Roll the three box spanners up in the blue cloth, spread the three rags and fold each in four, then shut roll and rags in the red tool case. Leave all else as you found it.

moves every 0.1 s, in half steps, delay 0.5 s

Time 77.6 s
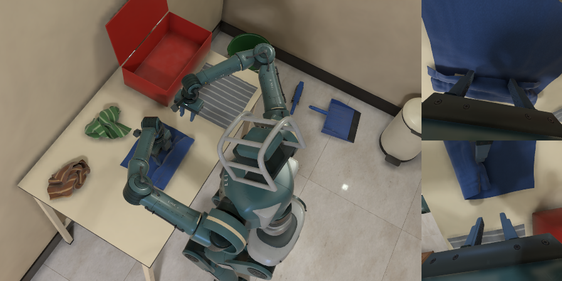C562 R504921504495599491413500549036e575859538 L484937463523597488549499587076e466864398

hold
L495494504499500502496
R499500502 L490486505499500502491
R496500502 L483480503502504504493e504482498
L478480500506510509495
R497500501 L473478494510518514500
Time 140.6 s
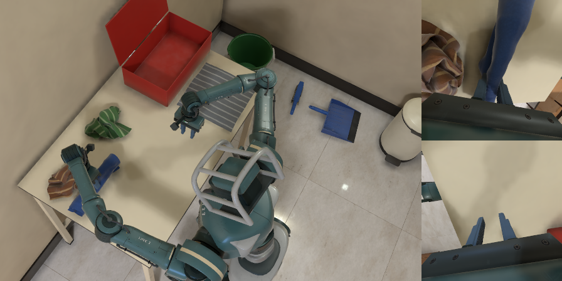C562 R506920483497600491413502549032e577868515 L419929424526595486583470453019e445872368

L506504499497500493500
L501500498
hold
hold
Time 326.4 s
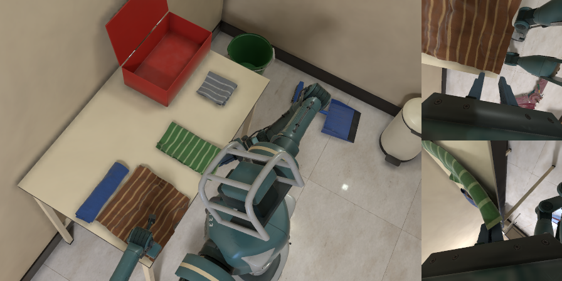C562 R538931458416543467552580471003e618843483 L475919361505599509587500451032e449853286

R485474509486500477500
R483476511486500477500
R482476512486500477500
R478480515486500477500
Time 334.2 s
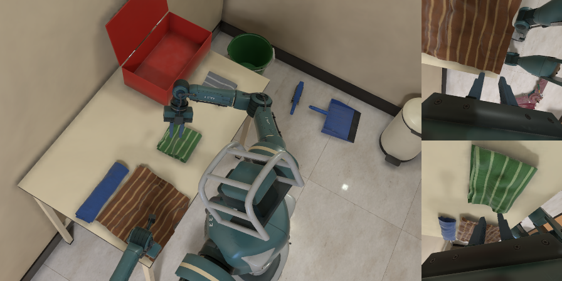C562 R495915478494591459599511509026e571871489 L475919361505599509587500451032e449853286

R503498473512466503500
R502496475512466503500
R500496474512464503500
R500498474512466503500
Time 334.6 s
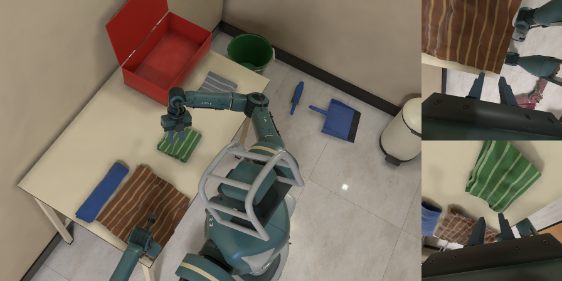C562 R495915472501595468592511537029e568871489 L475919361505599509587500451032e449853286

R502498475514466504500
R502498475513464506500
R501498472511464505500
R503500471507466504500
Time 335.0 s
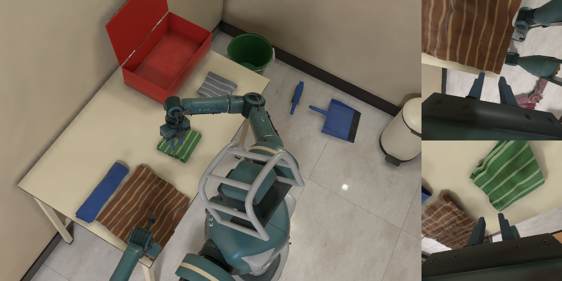C562 R496914467506598479578508561029e565871489 L475919361505599509587500451032e449853286

R503502471504464505500
R504502469501464506500
R505504467499464504500
R507506467498462503500
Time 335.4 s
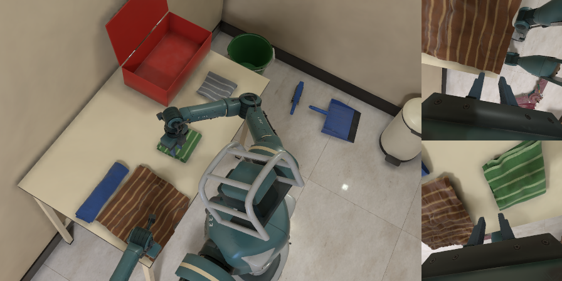C562 R496914461507599491558503581029e562871488 L475919361505599509587500451032e449853286

R507506467497462505500
R505504467498464506500
R505504467499464504500
R505504467499462504500
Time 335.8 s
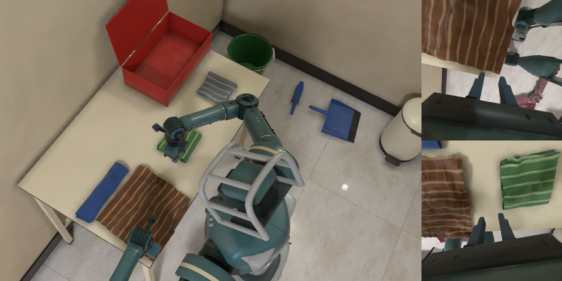C562 R496914454505600497534501594029e559872488 L475919361505599509587500451032e449853286

R507506467498462506500
R507506467497464505500
R506504466498464503500
R506504466499462504500
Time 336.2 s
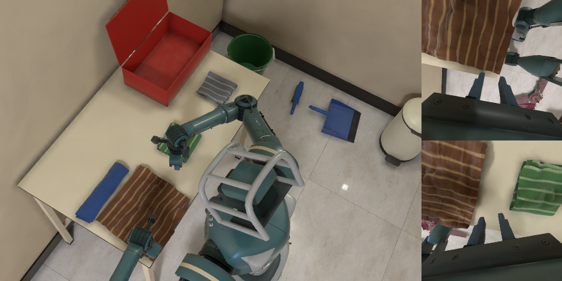C562 R498915447503600497506503600029e558873487 L475919361505599509587500451032e449853286

R505504467498462506503
R506506468498464506500
R507506467499464504500
R506504466499464504500
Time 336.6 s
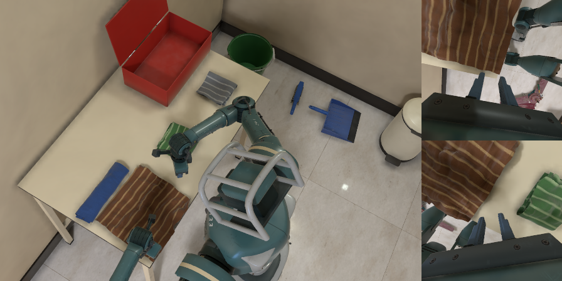C562 R499916439500600496477504597029e557874486 L475919361505599509587500451032e449853286

R506504466497462505500
R505504467497462505500
R507504467499464504500
R506504466499464504500
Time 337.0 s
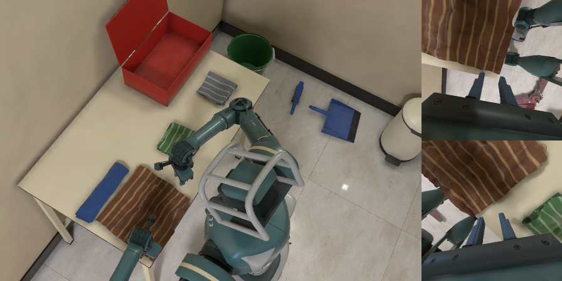C562 R500918432498600495450503586032e555875485 L475919361505599509587500451032e449853286

R506504468498466506500
R503504481498478503500
hold
R500500500500500500500
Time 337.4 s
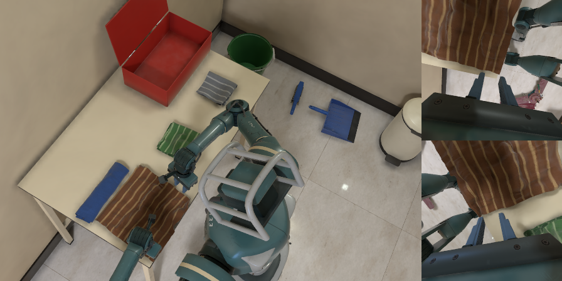C562 R501919424496600493427502568032e552876483 L475919361505599509587500451032e449853286

hold
R503504499500500500503 L500504500
R512520496 L502522501
R522538493 L505540503
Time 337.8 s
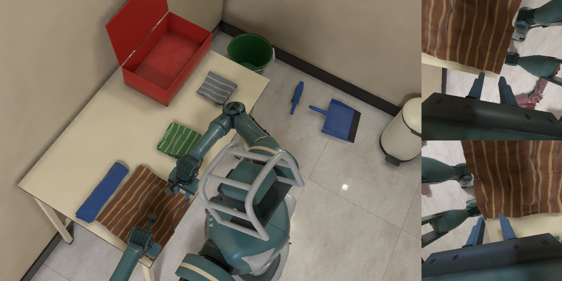C562 R502920418494599491413500549032e549877482 L475919361505599509587500451032e449853286

R524544492500502500500 L507548504
R522540493 L505548503
R518536495 L502544504
R512532496500500500503 L503540502
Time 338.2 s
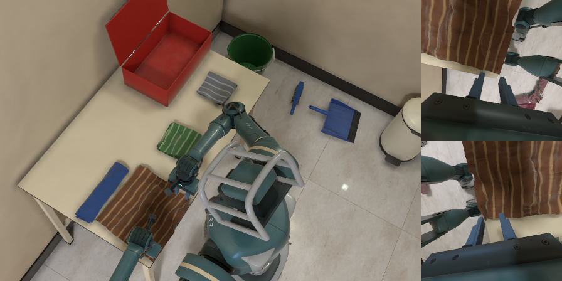C562 R502920418494599491413500549035e549877482 L475919361505599509587500451032e449853286

R507528497 L503534502
R504526498 L502530501
R500524500 L500524500
R500520500 L500518500
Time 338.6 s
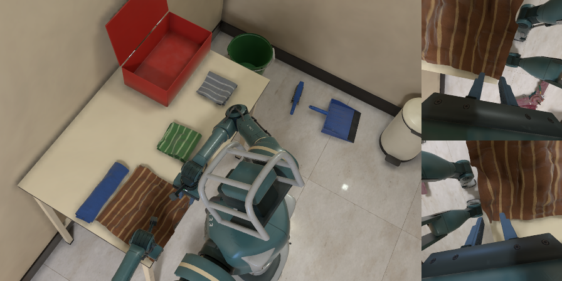C562 R507929416494599491413500549035e553881481 L476929362505599509587500451032e449858288

R500512500
L500502500
hold
hold
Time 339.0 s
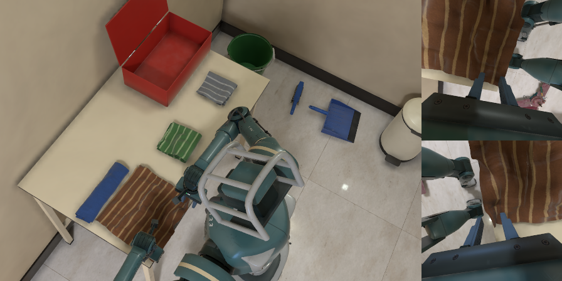C562 R509935416494599491413499549038e556884480 L476937362505599509587500451032e450862290

hold
hold
hold
R500504500 L500504500
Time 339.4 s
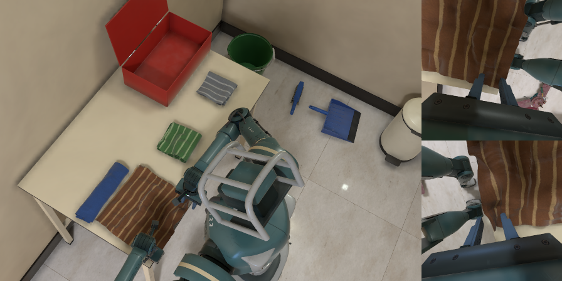C562 R509938416495599491413500549038e557885480 L476939362505599509587500451032e450863290

R500506500 L500506500
R500506500 L500506500
R500506500 L500506500
R500506500
R500504500
R500506500
R499506502500500500494 L499506502501500498496
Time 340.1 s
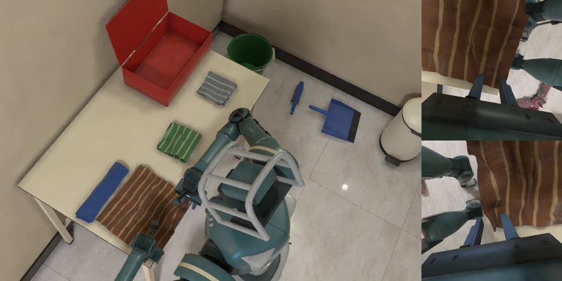C562 R509939416494599491413500549038e557885480 L476939363505599509587500451032e450863290

R496506502
R496506502499500497492 L496506502500500500490
R496506502 L493504503
R496506502498500499494 L493504503500500500490
R493504503 L495504504500500500493
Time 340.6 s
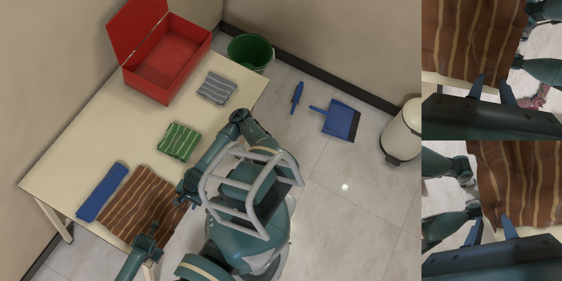C562 R509940416494599491413499549038e557885480 L476939363505599509587500451032e450863290

R495504504499500497495 L495506504502500501492
R494506506 L493504503
R495506504500500500494 L494506501500500500490
R494506506 L493506503500500500495
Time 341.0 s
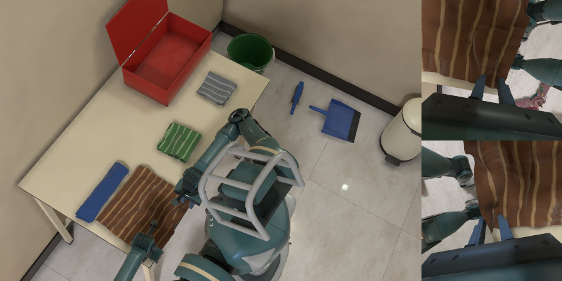C562 R508940416494599492413499549022e557885480 L475939363505599509587500451022e450863290

R495506504500500500495 L493504503500500500494
R492506505501500498495 L493506503500500500495
R495506504 L493506503
hold
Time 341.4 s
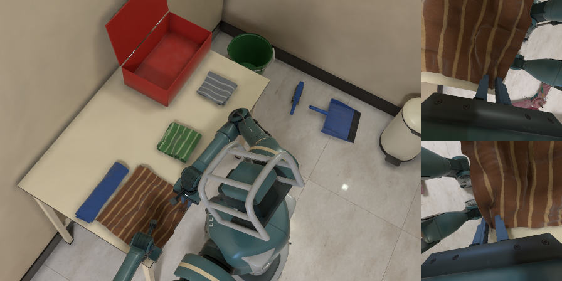C562 R507940417495599491413500549012e556885480 L475939364505599509587500451012e450863290

hold
hold
hold
hold
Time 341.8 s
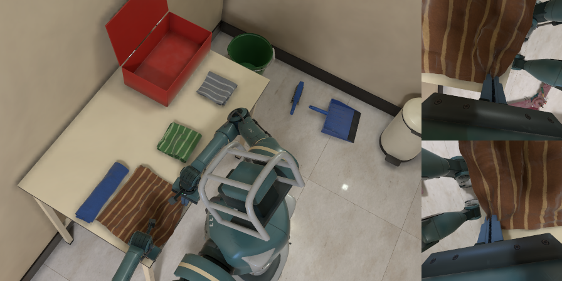C562 R506940417495599491413500549002e556885480 L474939364505599509587500450003e450863291

R508496488496502495500 L511498483496498495500
R518488473493502488500 L521492468494498491500
R522486462492500487500 L526490460493500488500
R524490460493500488500 L527492458493500488500
R524494460493500488500 L527496458493500488500
R522496459493500488500 L527498458493500488500
R522496459493500488500 L525498459495500490500
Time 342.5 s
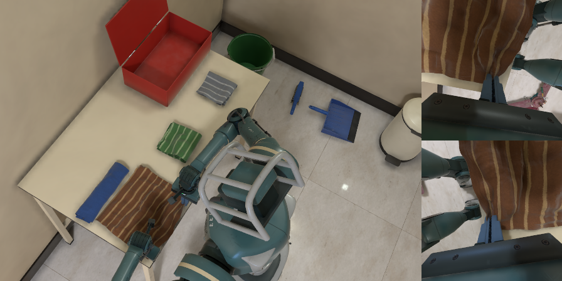C562 R506939417496599490413502550002e555885479 L474939363507599508587498451003e450863290

R519494460493500488500 L525498459495500490500
R514488468495500490500 L522494462493500488500
R504484479497500493500 L517490470493500488500
R493476493 L505480482496500495500
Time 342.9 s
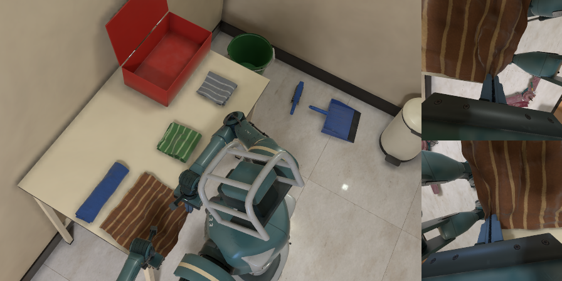C562 R511937408505599485414512549002e552887476 L480937354515599503587488451003e452861284

R483468503501500503500 L492472495501500503500
R477466509 L481468504502500504500
R475468512502498501500 L476466511501500503500
R471472515 L471466515
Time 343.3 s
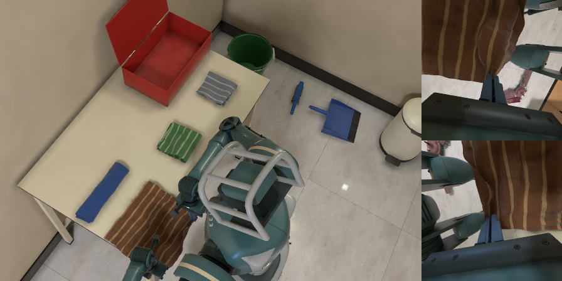C562 R515935399514597480415522549002e548890472 L485936345523597499585479452003e455859277

R469476518 L470470516e490482508
R466480519498500499500 L466474519e488484514
R466484519498500496500 L465480520499500497500e488490514
R464490519497500493500 L462486521499500494500
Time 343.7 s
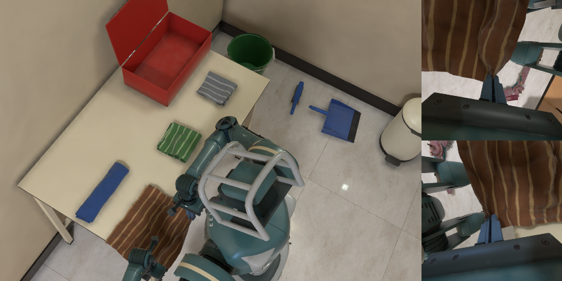C562 R512929399513597480415522549002e544888472 L484931343524597498585478452003e457856274

R464494519497500493500 L464492519495500492500
R464498519497500493500 L462496521495500492500
R464504522497500493500 L462500521497500493500
R464508522497500493500 L462506521497500493500
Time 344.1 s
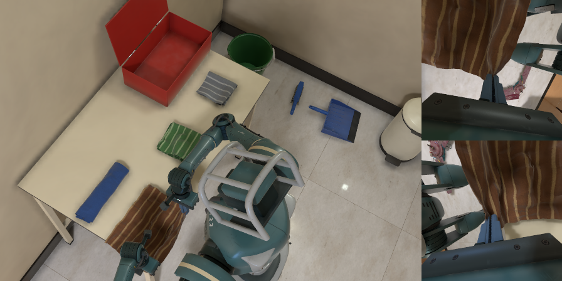C562 R505923403514597480415522548002e541884473 L478924347523597498585479452003e455853276

R464512519496500495500 L462510521495500492500
R464514519494500494500 L464514522494500494500
R466516519495500492500 L464516522496500495500
R466516519497500493500 L464516519497500493500
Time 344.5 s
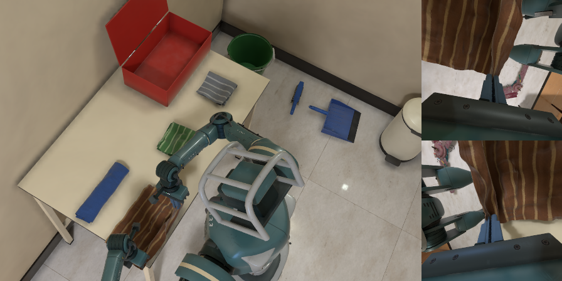C562 R497921407519596477416527548002e537882472 L469922351528596496584473453003e452853281

R465518518499500494500 L465516518497500493500
R466518519499500494500 L465518520496500495500
R466520519496500495500 L465520520496500495500
R466520519496500495500 L466520519496500495500
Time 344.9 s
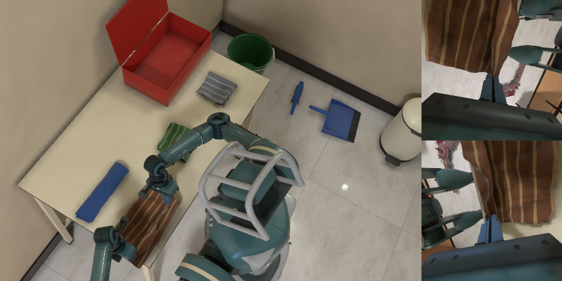C562 R489924412523594474418533546002e535881471 L461924356534594493582467454003e449854288

R467518517498500496500 L469520518498500496500
R481510511499500497500 L481512511499500497500e495500523
L493504503
hold
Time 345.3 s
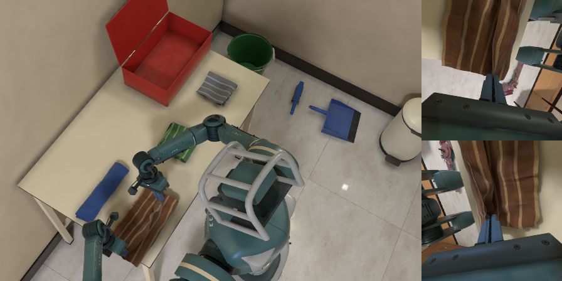C562 R482928416528592472420539546002e531880468 L453928360538592490581462455003e446857296

hold
hold
R496504509 L496504509
R493508517 L492506519
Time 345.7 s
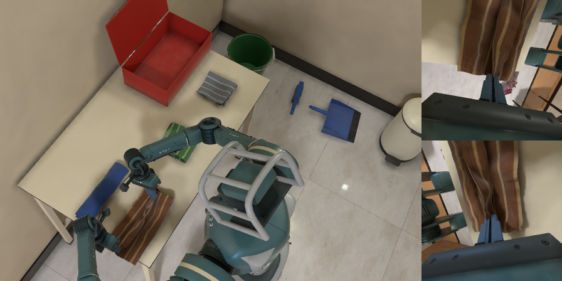C562 R475931420531590470421542545002e527880465 L447932364542590488579458456003e445859303

R494508520 L491508521
R492508519 L492508519
R492508516 L491508518
R490510515 L489510517
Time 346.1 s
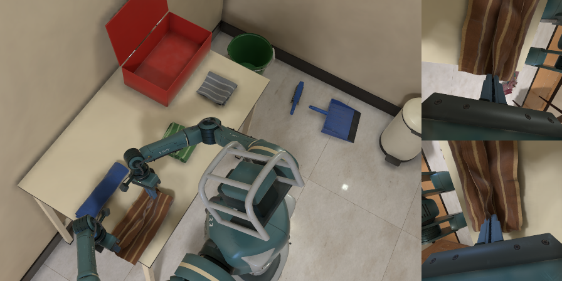C562 R476931420531590470421542545002e527880465 L447931364542590489579458456003e445858303

R490510515 L488512514
R491510511 L490510512
R494506506 L496506507
L499502502
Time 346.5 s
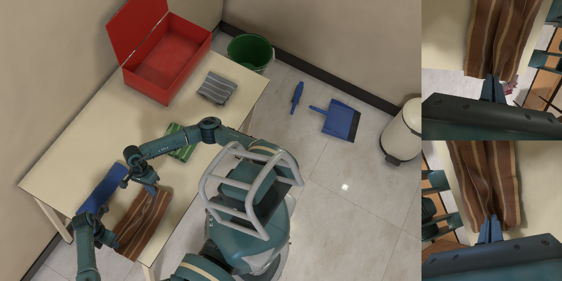C562 R474933424531590470421542545002e527879465 L445933368542590489579458456003e444859307

hold
hold
hold
hold
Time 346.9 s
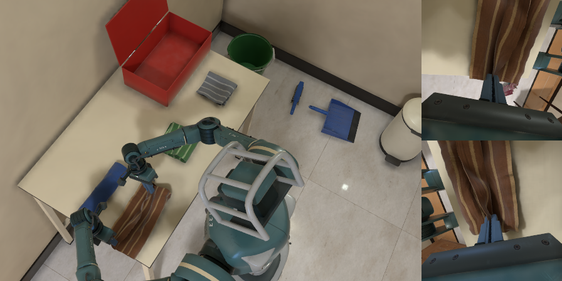C562 R472935427531590470421542545002e526879465 L443935371542590489579458456003e444861312

R497500501502500501511 L496500502500502500511
R493498503503498502515 L492498505501502503515
R488496504506498509500 L490498508503500509500
R486496507507500514505 L487496508507500514506
R485496509508500517500 L483494511511500517500
R482494510510500518500 L481492511512500518500
R485488509511500519500 L483488508511500519500
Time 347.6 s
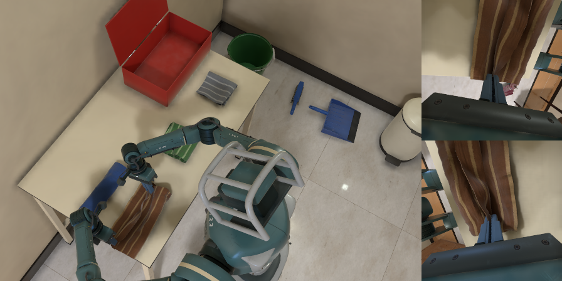C562 R472935427531590470421542545006e526879464 L442936372541590488579458455005e444861312

R488480507510500518507 L488480507510500518507
R492472505508500517500 L492472505509500515500
R496464502507500514505 L496464502507500514506
R503456499508500513500 L501456498508500513500
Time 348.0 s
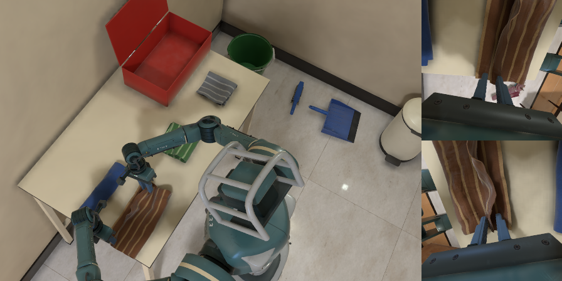C562 R469934429522594476417532546020e526878466 L439935374533594493582468453019e444860311

R506454499507500512500 L505452496507500512500
R504470498503500507500 L504470498503500507500
hold
R500500500 L500500500
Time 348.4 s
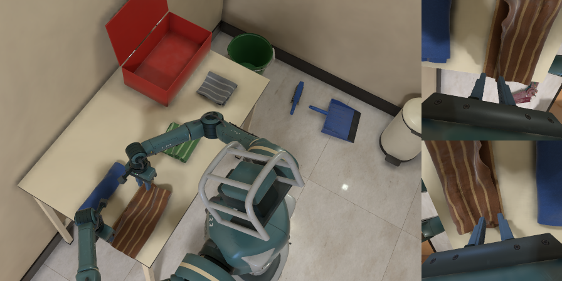C562 R466930430509598483414516548027e529876470 L436931375520598501586483451026e444857306

hold
hold
hold
R509494530501500503503 L523514498502500504506
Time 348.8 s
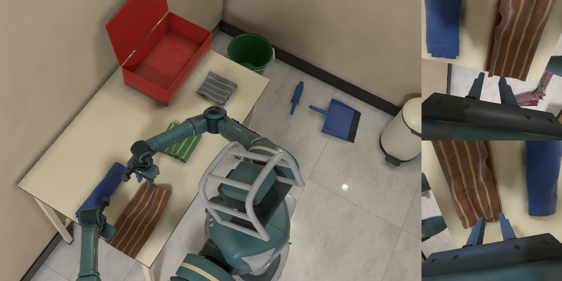C562 R467921430501599488413507549032e530873473 L437922375511599505587493451032e444852300

R520488561502500504506 L545528496504500505512
R524484573504500505500 L554532495504500505500
R522484572503500507500 L549532494504500505503
R522486569501500506500 L544532495504500505500
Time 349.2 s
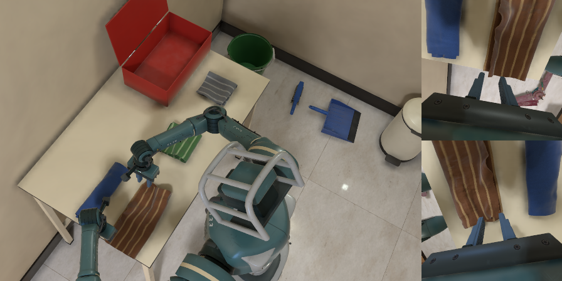C562 R467921430501599488413507549032e530873473 L437922375511599505587493451032e444852300

R523488570502500504506 L537530495502498504500
R525492571 L525528498
R528496571502500501504 L517526497502500501500
R528500571 L511524498
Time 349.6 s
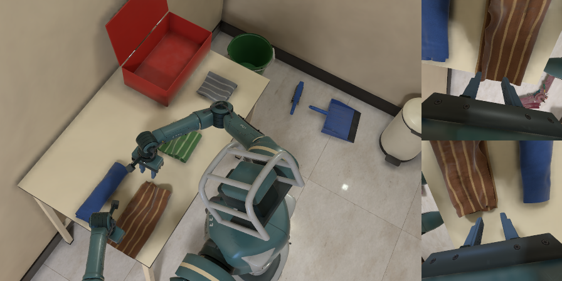C562 R470919441498599489413504549038e537871479 L445927374508599507587496450044e445854298

R528502571500500500504 L508522498500500500515e500506507
R528502571 L501516503e498500511
R528500571501502498504 L493508507500500500525
R528500571 L488504507
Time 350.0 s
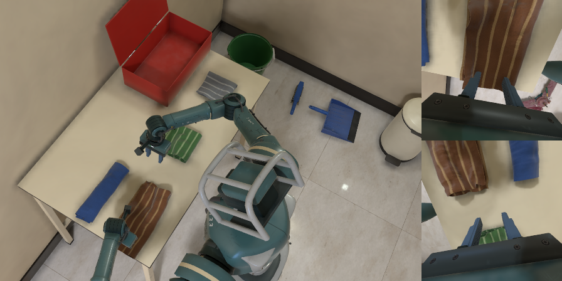C562 R476916456495599491413500549044e548867486 L453933373505599509587500451048e446858297

R526502570500500500504 L488502507500500500521
R528500571 L487500508
R527500565 L486502507
R517500540
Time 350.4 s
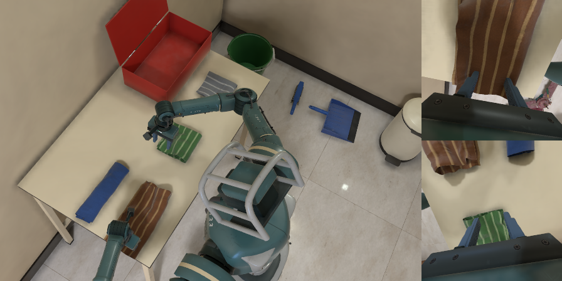C562 R482916472494599491413500549052e558865490 L455938373505599509587500451062e446859297

L497500501
R500500500
hold
hold
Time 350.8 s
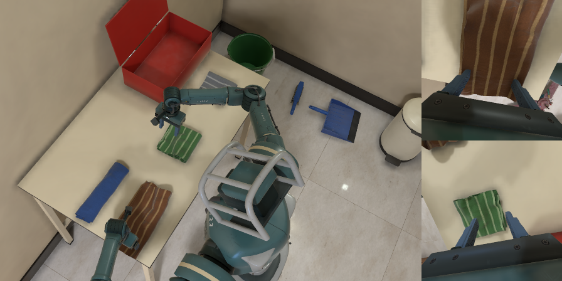C562 R489916488494599491413500549060e566863492 L452938375505599509587500451092e446859299

L500502500
hold
L500504500
L500504500
L500504500
L500504500
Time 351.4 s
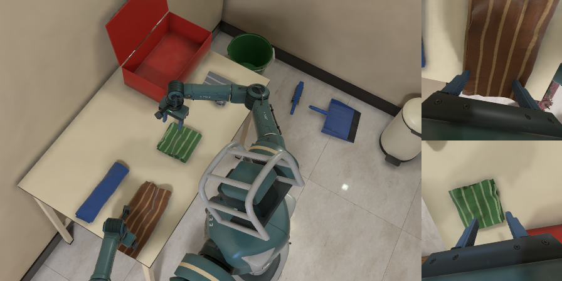C562 R491916493495599491413500549060e568862492 L451939375505599509587500451092e446860300

L498504496
L495504492
L493504488
L493504486
